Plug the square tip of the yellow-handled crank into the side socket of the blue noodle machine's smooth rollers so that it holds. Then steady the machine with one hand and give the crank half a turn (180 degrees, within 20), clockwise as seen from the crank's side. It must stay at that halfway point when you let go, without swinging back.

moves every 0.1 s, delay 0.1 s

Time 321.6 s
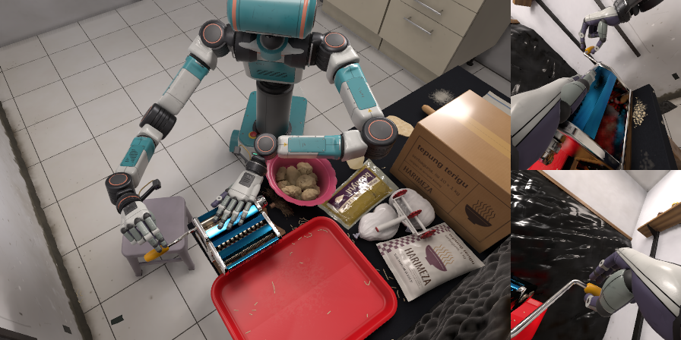C556 R443697332558541430515409460034t515523622i523570622m507572622r492529567l483531559e417719450 L484729369481588457544547577026t555396574i527360592m504350597r482359593l461380581e587691409

Rt500489500i501513500m500512500r499502509l500500505
Rl500500506 Lr501502503
Rr500502506l500500505 Lr501501502
Rr500501503l500501506 Lr501502502
Lr501502503
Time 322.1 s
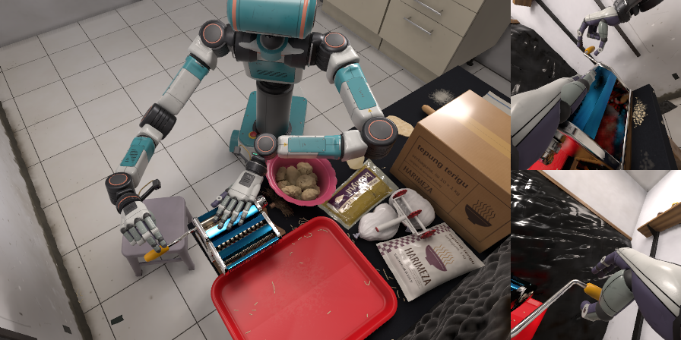C556 R443697332558541430515409460056t515512622i524583623m507583622r492531577l482531567e417719450 L484729369481588457543547577026t555396574i527360592m504350597r483358593l461380581e587691409

Rl500501502
Rl500501501 Lr500502503
Lr500501502
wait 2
R498502500 Lr500501501
R493499507501500500500
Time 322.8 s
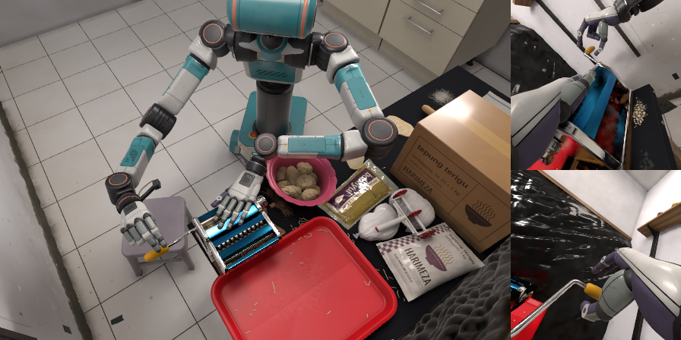C556 R443697332558541430515409460057t515512622i524583623m507583622r492531578l482532570e417719450 L484729369481588457543547577026t555396574i527360592m504350597r482358593l461380581e587691409

R487496516502500500500
R483494523505499498500
R482496524508498495500 Lr501501500
R490504515512497492500 Lr501501500
R500513506515497490500t500501500i500496500m500498500 Lr501501500
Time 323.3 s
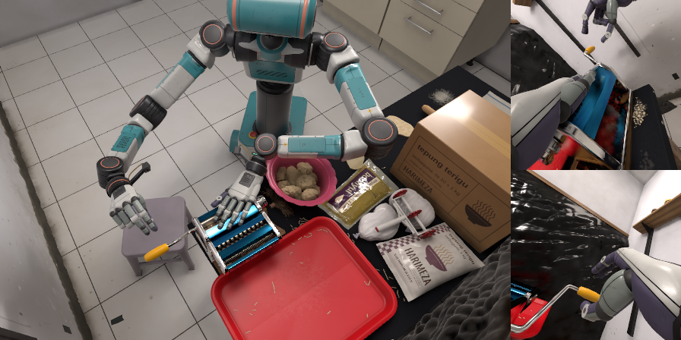C556 R435694343562544434511413452057t515512622i524583623m507583622r492531578l482532570e408719460 L484729369481588457543547577026t555396574i527360592m504350597r482358593l461380581e587691409

R503516501515497490500t500504500i500493500m500495500 Lr500501500
R503517501515497490500i500493500e492492503 Lr500502501
R503517501516497490500i500494500m500495500
R503515501515497490500t500502500i500495500m500496500 Lr500501499
R503516501515497490500t500502500m500496500 Lr500502501
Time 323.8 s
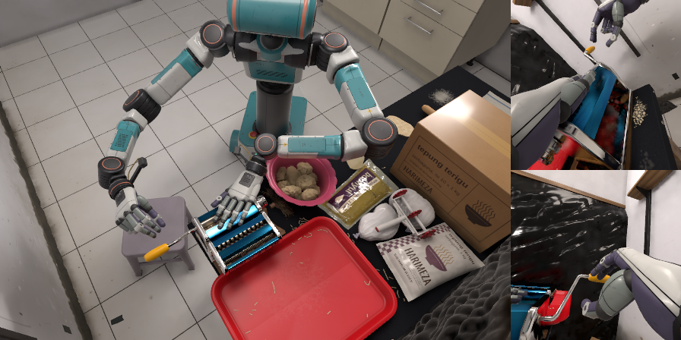C556 R438702345574547452499430429046t515516622i524575623m507578623r492531578l482532570e403715463 L484729369481588457544547577026t555396574i527360592m504350597r482359592l461380581e587691409

R503517502516497490500t500502500i500497500m500496500 Lr500502501
R503517502516497491500t500503500i500497500m500496500 Lr500501500
R503517501515497491500t500504500m500496500 Lr500501501
R503517501515497490500t500504500i500498500m500496500
R503516500515497490500t500504500i500498500m500496500 Lr500501502
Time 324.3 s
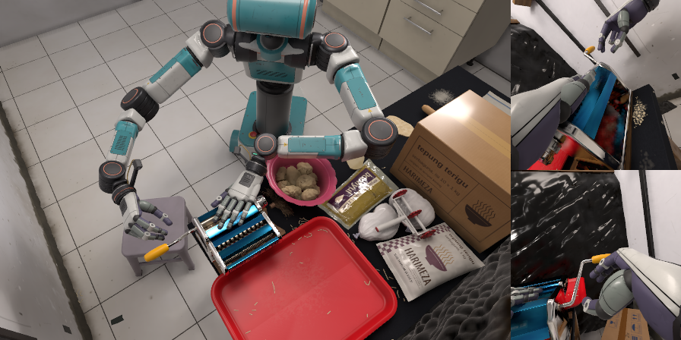C556 R440711348586543472493457410036t515520622i524570623m507571622r492531578l482532570e402712463 L484729369481588457543547577026t555396574i527360592m504350597r482359591l461380581e587691409

R503513499515497490500t500504500m500496500
R504510497516497490500t500504500i500498500m500496500e502491492 Lr501501502
R503507495516497491500t500504500i500498500m500496500 Lm506528522r501501503
R503505494515497491500t500504500i500498500m500496500
R503507495515497490500t500504500i500498500m500496500 Lr500503504
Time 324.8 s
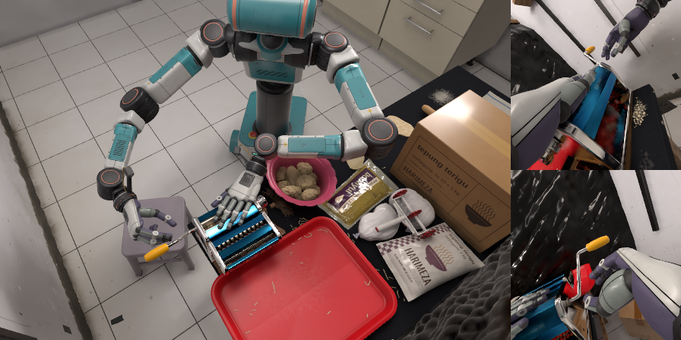C556 R442714348594533488493484402027t515525622i524567623m507566622r492531578l482532570e403709459 L484729369481588457544547577026t555396574i527360592m504350596r483359592l461380581e587691409

R503507495515497490500t500504500i500498500m500496500 Lr500502502
R503506494515497490500t500504500i500498500m500496500
R503506494515497490500t500504500i500498500m500496500
R503506495515497491500t500504500i500498500m500496500
R503507495516497491500t500504500i500497500m500496500
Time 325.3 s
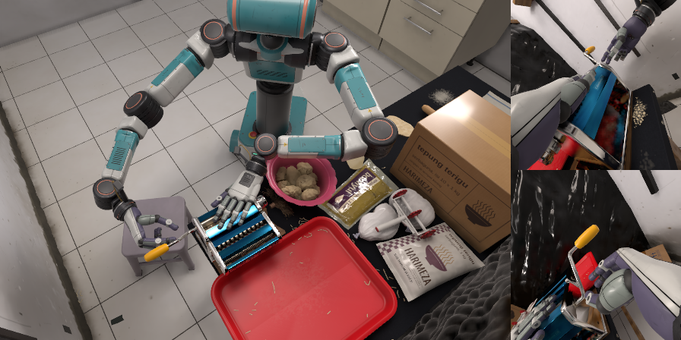C556 R444716346599516501498514401016t515531622i524564623m507559623r492531578l482532570e408707452 L484729369481588457543547577026t555396574i527360592m504350597r483359593l461380581e587691409

R503506495516497490500t500504500m500496500
R504506495515497490500t500504500i500497500m500496500 Lm506529522
R505506496515497491500t500504500i500497500m500496500
R506506497514496491500t500504500m500496500
R506505499509496494500t500504500i500497499 Lr500502503
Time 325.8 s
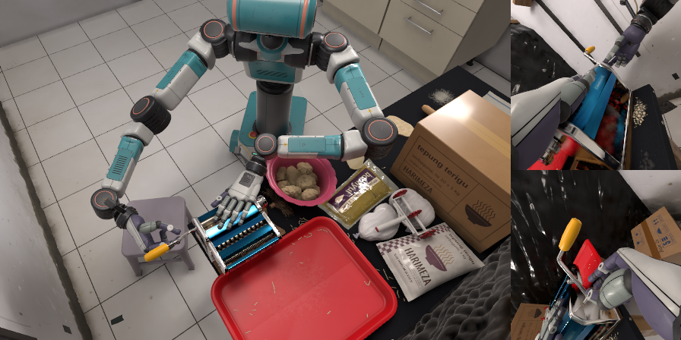C556 R447717345600496509509541409006t515537622i524560622m507553623r492531578l482532570e416704443 L484729369481588457543547577026t555396574i527360592m504350597r483359593l461380581e587691409

R506504500504496497500t500504500i500495499
R503503500t500504500i500496499 Lm506529523
R502502499t500504500i500501500 Lm506528523
Rt499504500i499500500 Lm506528522
Ri500497499
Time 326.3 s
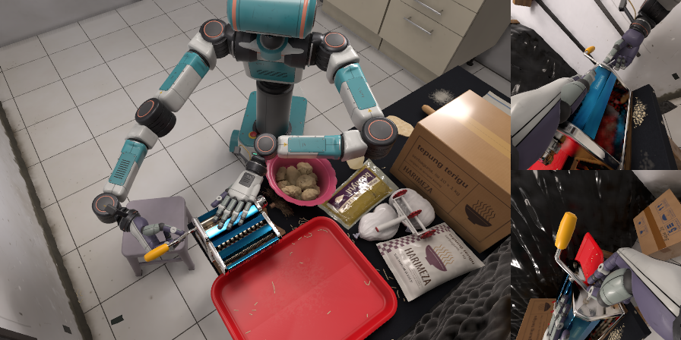C556 R449718346599491513515546412000t516542622i524557622m507552623r492531578l482532570e421703439 L484729369481588457543547577026t555396574i527360592m504350597r482359593l461380581e587691409

Rt500505498i499497499m499497499
R500502498501500499500t503521489i498490496m498489494r500499497l501500498
R501502498t501512495i499496499m499493497r500499496l502499496
R503502499500500499500t500502499i500499500m501498499r500499496
R503502500i500499500r500499496l501499496
R503502500r500499496l501499496
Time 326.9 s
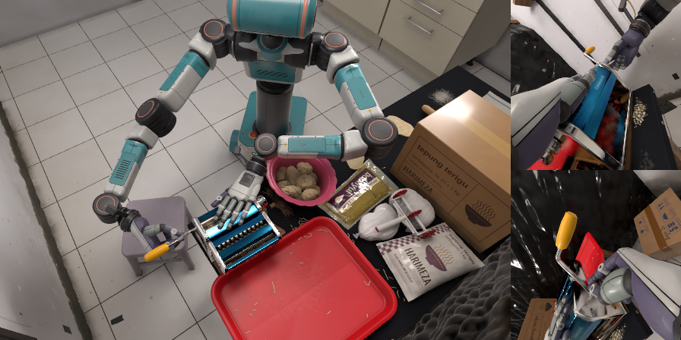C556 R450717346599490513516546413000t516546621i524555621m505550622r492531575l483531567e421703440 L484729369481588457543547577026t555396574i527360592m504350597r482359593l461380581e587691409

R504503500r500499496
R504503501i500499500r500499496l500500499
R505503500r500500497 Lm506529522
R505502500t499505498i499498500m499497499r500500499l500501502
R506502500t499506498i499497499r500501501l500501503 Lr501502502
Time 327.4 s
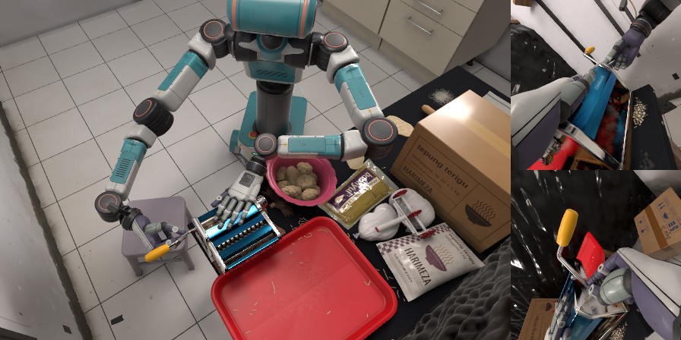C556 R450717347599490512516546412000t517544621i524554621m506551622r492529570l483531563e418705443 L484729369481588457543547577026t555396574i527360592m504350597r482359593l461380581e587691410

R506503500r500501502
R507503500m500496498l500501503
R508503501
R509503501r499500501 Lm506528522
R510503501
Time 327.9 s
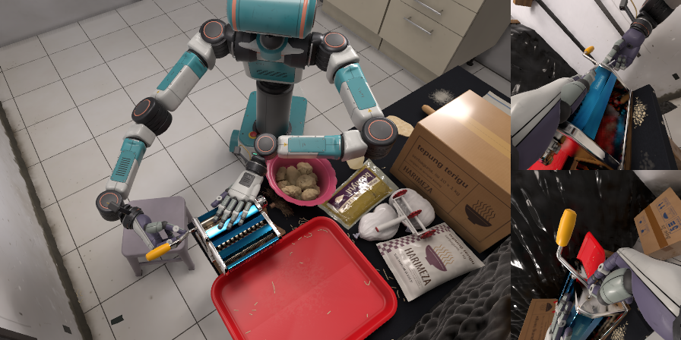C556 R451717348599490512515546412000t517546621i524555621m506552623r492531573l482532566e416706444 L484729369481588457543547577026t555396574i527360592m504350597r483359593l461380581e587691410

R511502501
R512502501
R513502501 Lr500501502
R513502502 Lm506527522
R514502502
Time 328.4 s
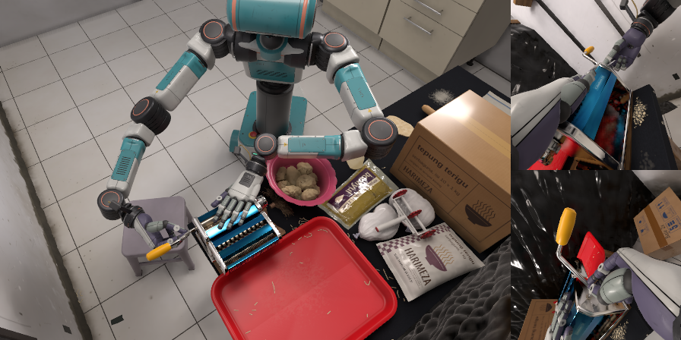C556 R451717348599490511514546412000t517546621i524555621m506553623r491530574l482532566e415707445 L484729369481588457543547577026t555396574i527360592m504350597r483359593l461380581e587691410

R515502502 Lr500502503
R515502502 Lr500503504
Rt499506497i499495498m500492496r500500499
Lr501503504
Rt499508496i498493498m499491496r500500498l501500500
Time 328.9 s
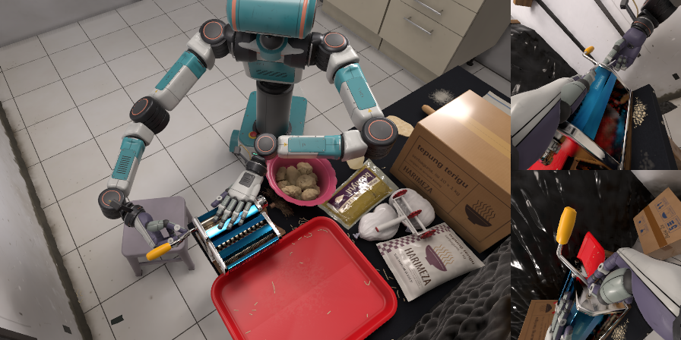C556 R451717349599490510514546412000t517547621i524556621m506554624r491530574l482532566e414707446 L484729369481588456543548577026t555396574i527360592m504350597r482359593l460380581e588691410

R515501501t499509496m498490496
Rt499511495m498489495r500499498l501500499
R512502499t500512495i498492497r500499498 Lr501503503l496514513
R508503497 Lr501503503
R503503495
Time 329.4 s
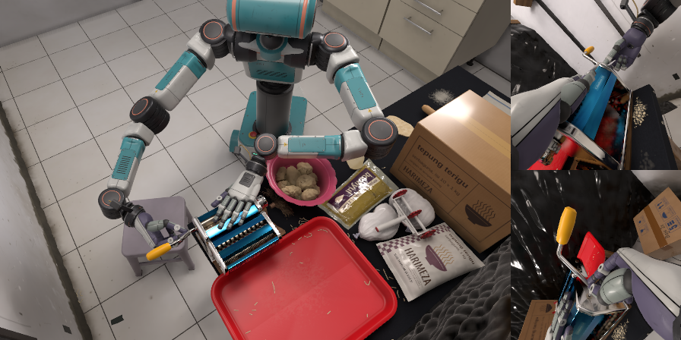C556 R451717348599490511514546412000t517546620i523555621m505553624r491530573l482532565e415707446 L484729369481588456543548577026t555396574i527360592m504350597r482359593l460380581e588691410

R498503493t500508497i499495499m500493497l501500500 Lr500502502l496516513
R494503491t500505498i500498500m501495498l501500501 Lr500501500l496517514
R492503491500500501500t500504498m500498499r500501500 Lm506528522l496516514
R490501494498503503500t499496500i500504501m501505500r500501501l500500502 Ll497515513
R487501498496504505500t499483501i501514502m501516501r500501503l500500504 L503530501r500500499
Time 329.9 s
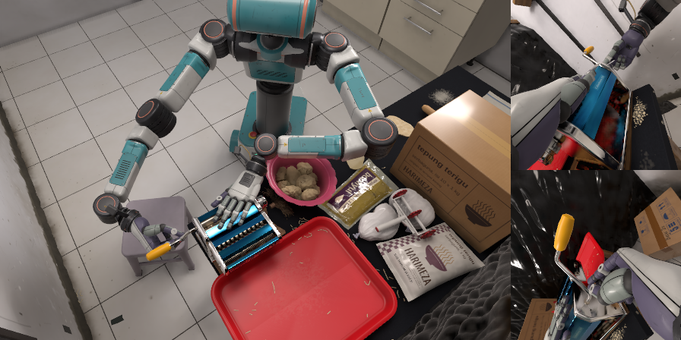C556 R449717345599490513516546412000t516545621i524555621m506550623r492530572l482531565e422703439 L484729369481588457544547577027t555396574i527360592m504350596r482359592l461380581e587691409

R484500504493502508500t499475501i501518502m501520501r500501504l500501506 Lr500499499
R484498509490500511500i500517501m500521500r500501504l500501504 Lr500498498
R483498513488498513500 Lr500501502
R484499514488497513500l500501501 Lm507529523
R484498514488497513500 Lr500501502
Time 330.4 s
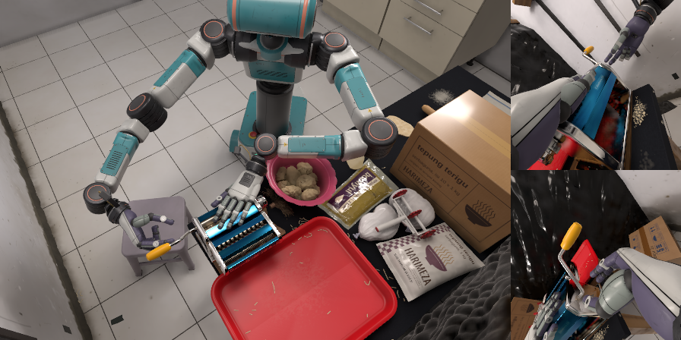C556 R441716349599509510507532406038t515521622i524574623m506574623r492532578l482532570e412703446 L484729369481588457544547577027t555396574i527360592m504350596r482357591l461380581e587691409

R483498514488497513500 Lr500499500
R484498513488497512500 Lr500500501
R486498513489498511500
R489499510492498510500e486495515
R492500507494498507500e491494510 Lr500501501
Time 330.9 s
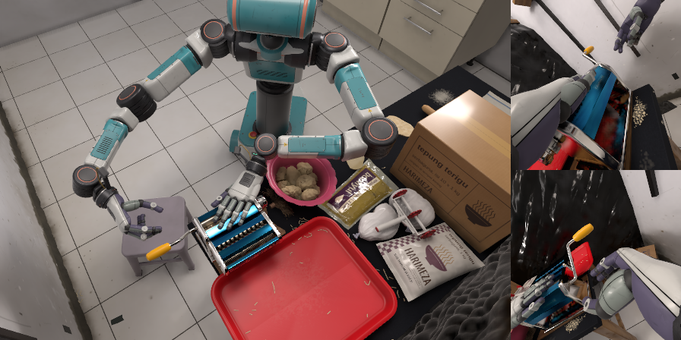C556 R431715358592537509507509401042t515520622i524576623m506576623r492532578l482532570e401701458 L484729369481588457544547577027t555396574i527360592m504350596r482358592l461380581e587691409

R496501502497499503500e496498505 Lr500502502
Lr500501501l496515513
hold
hold
R499502499
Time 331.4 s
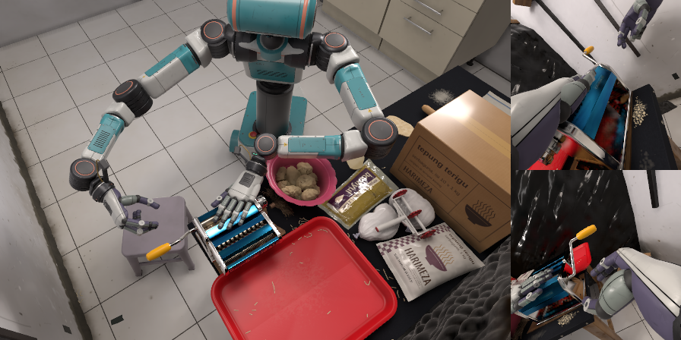C556 R430714360590542509508505400042t515520622i524576623m506576623r492532578l482532570e400701459 L484729369481588457544547577027t555396574i527360592m504350596r482358592l461380581e587691409

Rt500496501i500505500m500502501r500500501
Rt500487501i499514499m500510501r499503516l500501504
Rt500477501i498522497m499520501r496523536l496514526
Rt500475500i498522496m498525500r495555541l491542535
Rt500482499i498515497m498520499r495567526l490558525
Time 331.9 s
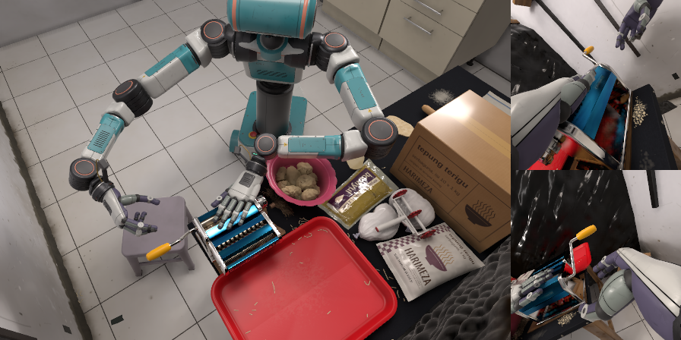C556 R429714360591542509508505400073t515504623i523593622m506590624r489542604l480538586e399701459 L484729369481588457544547577027t555396574i527360592m504350596r482358592l461380581e587691409

Rr499549508l493551507 Lr501501501
Rr501527497l498530495
Rl500515494
R500502497500500501500t500502500i500498501m500498500r501502498l501500500 Lr500502502
R501498495498499503500t500505500i500495502m500495500r500496499l501494503
